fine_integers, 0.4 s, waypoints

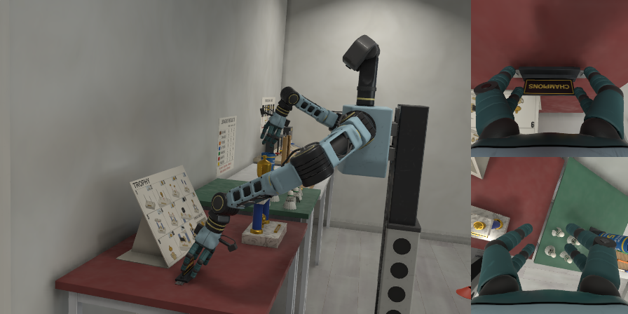R 455 -344 364, 41 -11 -91, 33 -91 26, 48, tips 19 -32 131, 19 32 131, -19 33 131, -19 -33 131. L 513 395 39, 40 0 -92, 0 100 0, 101, tips 19 59 131, 19 -59 131, -19 -51 130, -19 50 131. Base. Camera 57 1757 587, 25 -96 -14, -96 -26 6
45484,-34425,36448,28398,5649,5757,4841,1863,-3238,13091,1857,3224,13093,-1857,3329,13138,-1857,-3310,13127,51316,39520,3937,39,27336,-15,10116,1884,5874,13077,1857,-5863,13108,-1857,-5139,13049,-1857,4969,13077,0,0,0

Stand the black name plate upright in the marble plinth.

45477,-34434,36447,28400,5651,5743,4867,1863,-3256,13093,1857,3249,13094,-1857,3297,13134,-1857,-3277,13123,51334,39263,5991,39,27334,-18,10164,1878,5934,13160,1857,-5799,13108,-1857,-3530,13151,-1857,3344,13147,-15,-20,-3
